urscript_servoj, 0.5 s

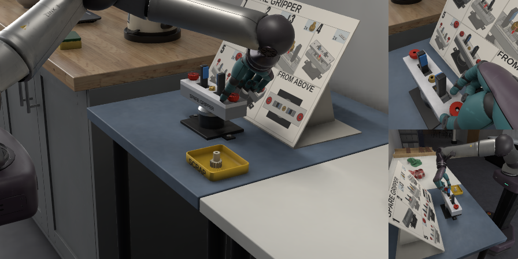R joints -25 66 -68 75 -76 -98 111, 625 77 108, -32 44 -84, 81 59 0, 21, tips 15 21 124, 15 71 125, 6 44 74, -10 40 66, -21 38 59. Torso joints 661. Base. Camera -121 -1021 577, 47 79 -39, 86 -51 1
servoj([-0.4324, 1.1594, -1.1806, 1.3041, -1.3272, -1.7085, 1.9374])
rq_move(199)
set_thumb([0.015, 0.021, 0.124])
set_index([0.015, 0.071, 0.125])
set_middle([0.006, 0.044, 0.074])
set_ring([-0.010, 0.040, 0.066])
set_little([-0.021, 0.038, 0.059])
set_torso([0.661])
set_base([0.000, 0.000, 0.0000])

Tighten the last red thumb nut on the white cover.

servoj([-0.3391, 1.1698, -1.1715, 1.2605, -1.3450, -1.7497, 1.9081])
rq_move(205)
set_thumb([0.015, 0.023, 0.125])
set_index([0.015, 0.070, 0.125])
set_little([-0.021, 0.039, 0.059])
set_base([0.000, 0.000, 0.0003])
